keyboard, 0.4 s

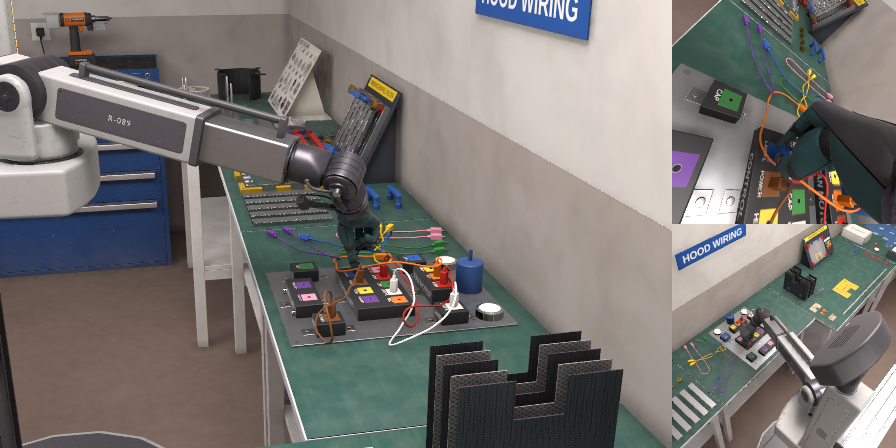R 35 626 1571, 7 99 -10, 19 8 98, 0, tips 11 38 122, 17 58 122, 7 33 70, -8 29 64, -17 31 57. Base. Camera 678, 0 33 95, 100 0 0

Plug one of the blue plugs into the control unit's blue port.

> a1 f4 s1 thumb 0 1 -1
